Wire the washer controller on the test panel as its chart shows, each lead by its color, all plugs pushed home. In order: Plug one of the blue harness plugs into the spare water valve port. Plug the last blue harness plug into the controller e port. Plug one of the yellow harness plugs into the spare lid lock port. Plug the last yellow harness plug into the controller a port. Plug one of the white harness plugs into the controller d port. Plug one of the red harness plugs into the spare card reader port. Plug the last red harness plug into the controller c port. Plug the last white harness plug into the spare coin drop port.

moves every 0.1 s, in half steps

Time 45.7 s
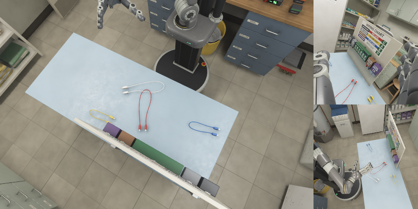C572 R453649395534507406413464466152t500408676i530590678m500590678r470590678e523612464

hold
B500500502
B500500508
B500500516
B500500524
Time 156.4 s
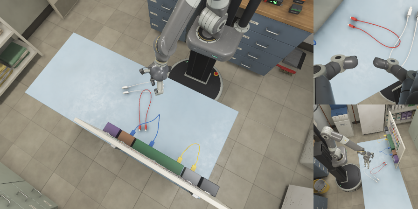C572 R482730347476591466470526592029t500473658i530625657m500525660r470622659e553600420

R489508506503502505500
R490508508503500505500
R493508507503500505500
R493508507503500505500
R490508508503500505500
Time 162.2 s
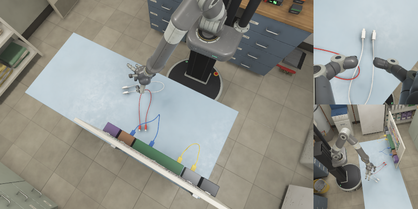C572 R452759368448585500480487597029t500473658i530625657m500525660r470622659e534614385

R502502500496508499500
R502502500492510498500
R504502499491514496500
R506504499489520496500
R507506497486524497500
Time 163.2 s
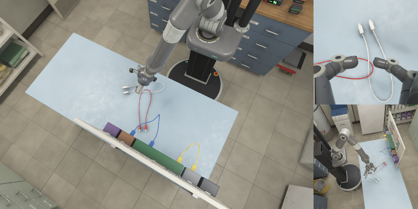C572 R455762367454589499523513596029t500473658i530625657m500525660r470622659e532614387

R507508493473544493500
R510508492471548492500
R510506490471550492500
R509506487471554492500
R508506489469556492500
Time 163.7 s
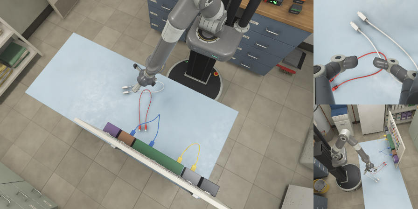C572 R457763364458591496565533568029t500473658i530625657m500525660r470622659e531615388

R507506487467558492500
R507504483465562489500
R505504483463564489500
R501502484463566489500
R501502482463568489500
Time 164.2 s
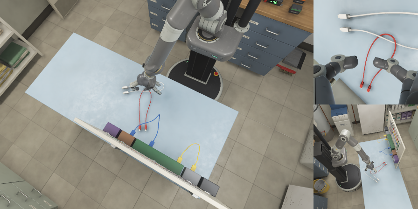C572 R459765360462592489592539504029t500473658i530625657m500525660r470622659e529615388

R499500482461570489500
R497498481461570489500
R494496480461572489500
R493496482461572489500
R491494484459572488500
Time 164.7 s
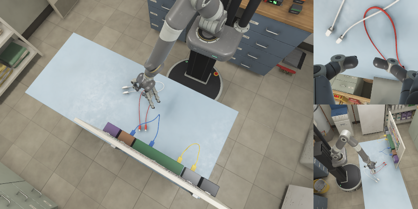C572 R458764354461590482571517432029t500473658i530625657m500525660r470622659e529615388

R487494485460574486500
R484492487460576486500
R484492489460574486500
R483492491459574488500
R480492496459576488500e488500510
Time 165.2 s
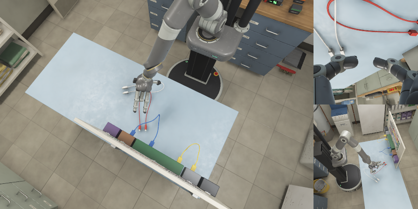C572 R453762351457587477506477403029t500473658i530625657m500525660r470622659e527616389

R480492496459574488500e487500514
R478492500458574486500e490500510
R479492502459572488500e493500507
R481492504461572489500
R482492511463570489500
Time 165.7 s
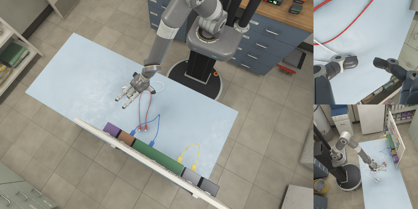C572 R447760351450583477441448439029t500473658i530625657m500525660r470622659e524616391

R482494511463568489500
R484496511463566491500
R485496513465564491500
R486496518467562492500
R487496516469560492500
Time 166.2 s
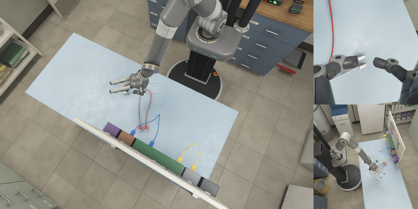C572 R443758355445581483417445507029t500473658i530625657m500525660r470622659e523616392

R489498516469558492500e493500507
R491500517471554494500e490500508
R492500519474552495500e493500505
R497500518474550495500e495500503
R497502516476546495500e497500504
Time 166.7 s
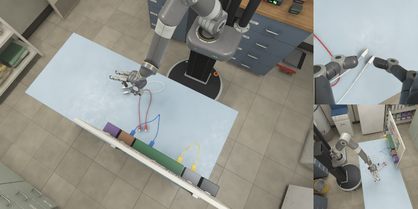C572 R440758360442581490433460562029t500473658i530625657m500525660r470622659e521616394

R497502518478542496500e498502502
R497502516480540496500e498500502
R499502514482536497500e498500502
R502502513484532497500e498500502
R502502511486528497500e498500502
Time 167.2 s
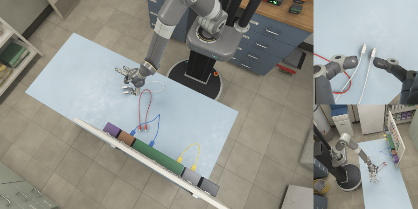C572 R440759364443582496460476589029t500473658i530625657m500525660r470622659e520616395

R500502510488524498500e498500502
R500502508490522498500e498502502
R500502508492518498500
R501500506494512499500
R501500504496508499500
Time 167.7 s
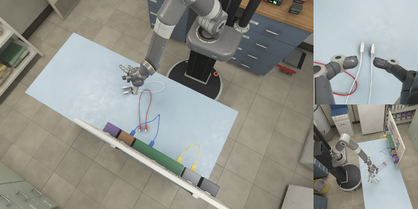C572 R440759366444583499478486596029t500473658i530625657m500525660r470622659e520616395

hold
R500502500500502500500
R500500500
hold
hold
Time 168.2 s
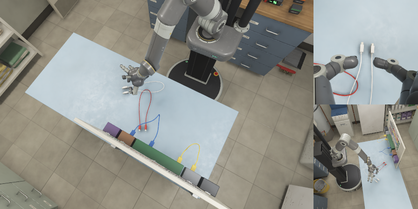C572 R440759367444583500480486597029t500473658i530625657m500525660r470622659e520616395

R498516502501500506500
R496534501499500514500
R492550500496500522500e441542489
R488560498495500528500e426560482
R487566495494500529500e427578466
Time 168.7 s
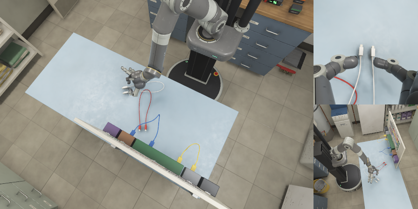C572 R438769367432573499483485597029t500473658i530625657m500525660r470622659e509625391

R487572493494498531500e431594454
R485566495495498526500
R483554495497500516500
R482538497
R488526500
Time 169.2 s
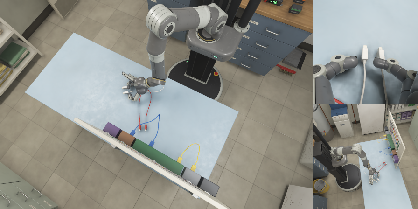C572 R433785366420560497485485598029t500473658i530625657m500525660r470622659e496645382

R492514500
hold
hold
hold
Rt500505500m500496500r500502498
R498498500
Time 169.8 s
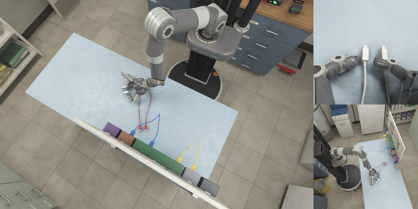C572 R432786366420560497485485598028t500473658i530625657m500525660r470622659e495647381

Rm500496500
Rt500503500m500496500r500503497
Rt500503500m500496500
Rm500496500
Rt500503500m500496500
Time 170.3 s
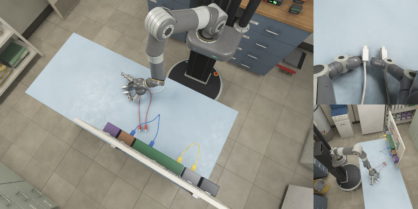C572 R432786366420560497485485598016t500479658i530625657m500518660r470621661e495647382

Rt500504500m500496501
Rt500504500m500496501
Rt500504500m500495500
Rt500499499m500499499
Rt500501498i500499501m500496497r500503498
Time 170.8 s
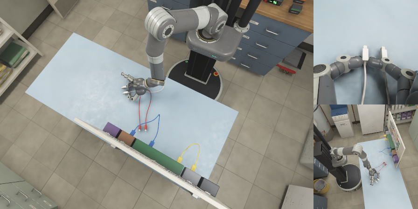C572 R432786366420560497485485598009t500482658i530625657m500514661r470621661e495647382

Rt500503497i500495505m500493495r500499501
Rt500505497i500491508m500491495r500494505
Ri500491507r500492506
Rt500506498i500492506m500493497r500491507
Ri500492506m500493497r500492506
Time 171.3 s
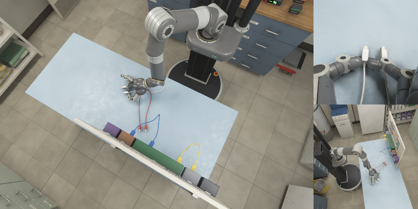C572 R432786366420560497485485598007t500482657i530615665m500512659r470616665e495647382

R500498498t500507497i500492505m500491496r500492506
R500492498t500511494i500492505m500484491r500495504
R502484498t500512493m500482490r500495503
R511470496502496502500t500513493i500494504m500481489
R524460492507494505500i500494503r500499500
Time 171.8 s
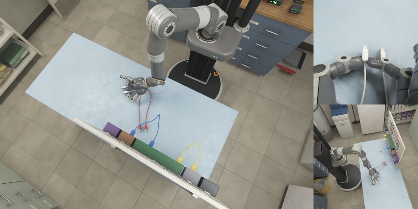C572 R433782365420560496484484597006t500483657i530605672m500512659r470605672e497644382

R541454486514492511500
R557454480522488514500
R568458474525486517500i500496501e553484457
R575460472527484519500i500496502
R577462470529484520500
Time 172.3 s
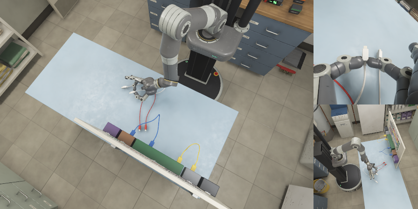C572 R449770359413549497475463590006t500483657i530597675m500513659r470602674e511637373

R577460470529484520500i500497501r500506496
R577458468529484520500
R575458468529484520500e567500458
R574458465528484522500e566500462
R574460465528484522500e568500466
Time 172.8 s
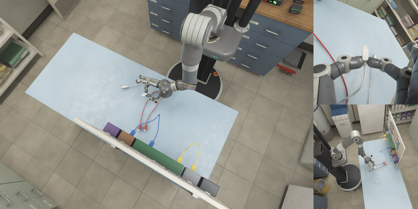C572 R470758350406534493471436571006t500483658i530594676m500513659r470603674e530636361

R574458463529484520500
R573458461529484520500
R569458458529484520500
R567458456528484522500e558498487
R564458451528484522500e551498489
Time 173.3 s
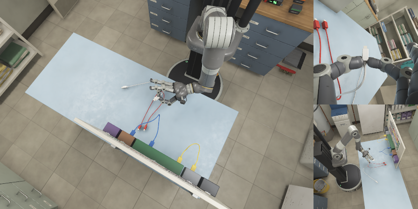C572 R489746339403520485475415546006t500483658i530594676m500513659r470603674e547634357

R559462446529484520500e548498493
R556462440529482520500e542498496
R551464436529482520500e533498496
R544466431527484519500e525500497
R537468426527484519500e515502497
